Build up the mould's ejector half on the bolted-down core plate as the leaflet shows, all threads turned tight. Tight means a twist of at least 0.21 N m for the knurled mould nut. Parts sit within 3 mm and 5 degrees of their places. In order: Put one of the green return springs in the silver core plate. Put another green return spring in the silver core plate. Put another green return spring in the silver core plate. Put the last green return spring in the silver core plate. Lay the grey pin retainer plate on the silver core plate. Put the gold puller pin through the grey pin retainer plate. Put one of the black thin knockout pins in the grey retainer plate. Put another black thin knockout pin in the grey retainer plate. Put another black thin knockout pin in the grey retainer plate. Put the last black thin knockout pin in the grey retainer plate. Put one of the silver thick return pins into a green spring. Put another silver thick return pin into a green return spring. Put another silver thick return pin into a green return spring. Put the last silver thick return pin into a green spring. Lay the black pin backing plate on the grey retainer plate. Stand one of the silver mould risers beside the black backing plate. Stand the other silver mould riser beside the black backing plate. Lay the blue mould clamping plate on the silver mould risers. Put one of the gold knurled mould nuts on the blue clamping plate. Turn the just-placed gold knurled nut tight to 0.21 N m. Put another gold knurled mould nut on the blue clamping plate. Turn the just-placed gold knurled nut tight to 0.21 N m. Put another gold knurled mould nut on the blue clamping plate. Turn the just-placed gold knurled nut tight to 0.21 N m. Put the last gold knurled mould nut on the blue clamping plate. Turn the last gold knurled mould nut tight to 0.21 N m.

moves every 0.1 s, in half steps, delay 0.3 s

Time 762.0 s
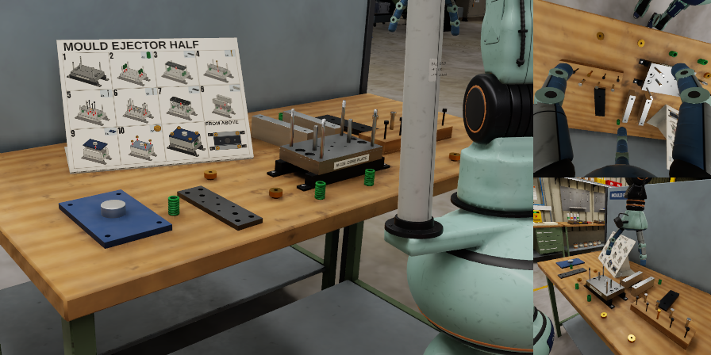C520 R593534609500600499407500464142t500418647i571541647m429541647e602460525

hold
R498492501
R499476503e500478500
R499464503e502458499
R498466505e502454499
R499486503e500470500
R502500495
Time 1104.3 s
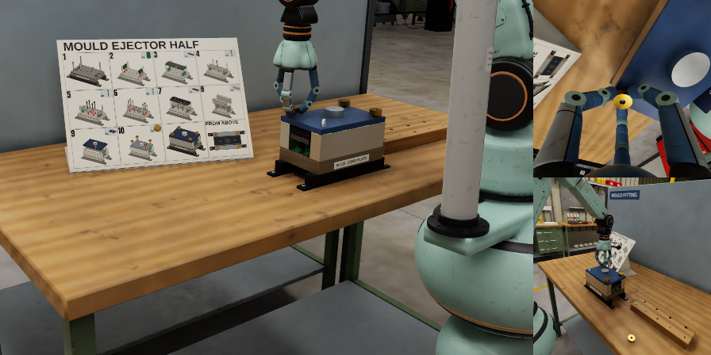C520 R520575583501600499564499423020t500483645i515508645m482510645e575463538

Rt499518490i471492482
Rt499518490m533483475
Rt499518490i470492481m534483474
Rt499519489
R500504500500508500500t499519489m534482473
R502502499500546500500t499519490
R502502499500588500500t499519489i469492480m535482472
R502502499500608500500t499519489
R501502497500612500500t499519489
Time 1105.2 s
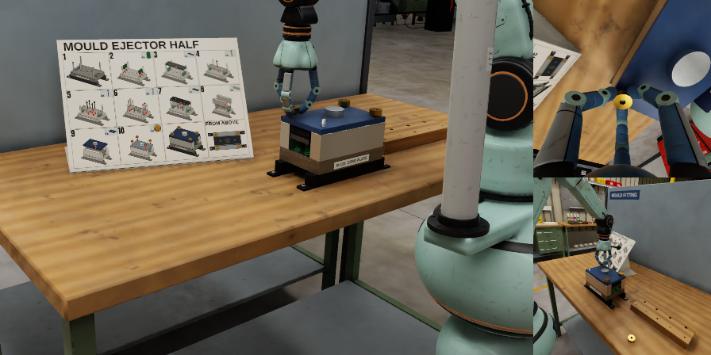C520 R520575583501600499562499422019t500484644i515508645m483510645e574463538

R501502497500610500500t499519490
R501502497499610498500t499519489
R501502497499608498500t499519489
R499502498502610499500t499519490i469492481
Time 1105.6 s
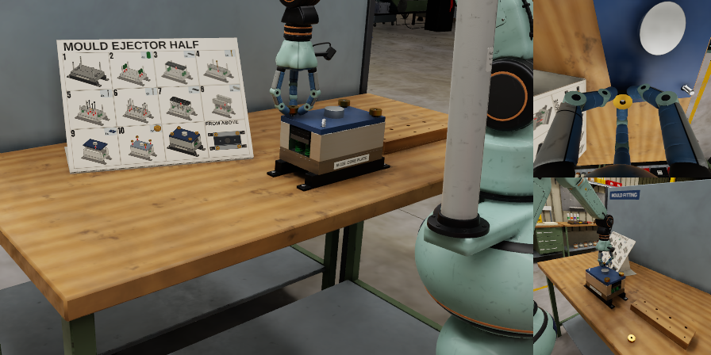C520 R520575582500600499493499400019t500484644i515508645m483510645e575463538

R499502498502612499500t499519490m535481472
R499502498500612500500t498519490
R499502498500612500500t498518490i469493481
R499502498500610500500t498518490
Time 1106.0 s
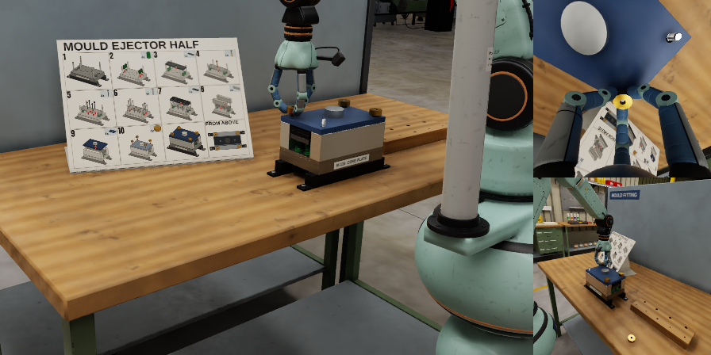C520 R521575582501600499421500438019t500484644i515508645m483510645e575463538

R497502499500608500500t498517490i470494482m534482473
R498502501499612498500t498517490
R498502501499610498500t498517491i470494483
R498502501500610500500t498517491
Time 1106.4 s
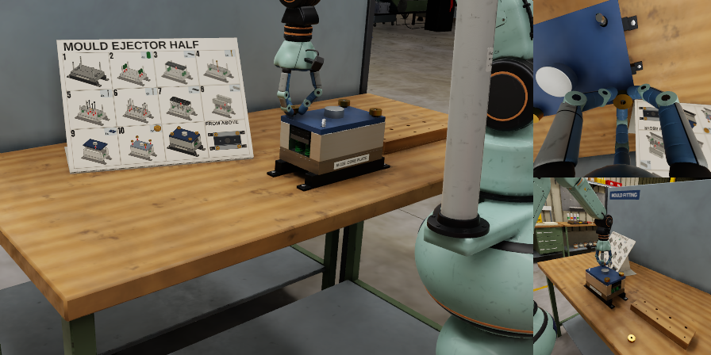C520 R520575581501600499401501517019t500484644i515508645m483510645e575463537

R498502501500612500500t498517491
R498502501500610500500t498517491
R499502503502610499500t498517491
R501502502502610499500t498516491i470495483
